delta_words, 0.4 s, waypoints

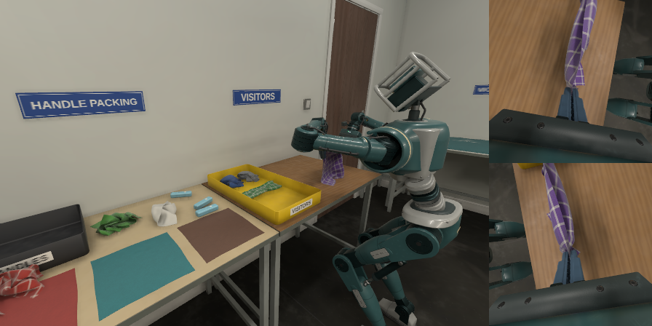R 594 339 1300, -41 89 -22, -59 -7 80, 3. L 421 337 1157, 31 89 33, 63 7 -77, 2. Base. Camera 1287, -1 30 95, 100 2 0

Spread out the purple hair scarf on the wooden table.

R left 25 down 35 away 30 tipaway 3 cw 1 open 3 L left 22 down 35 away 31 tipaway 1 ccw 1 tipleft 2 close 2
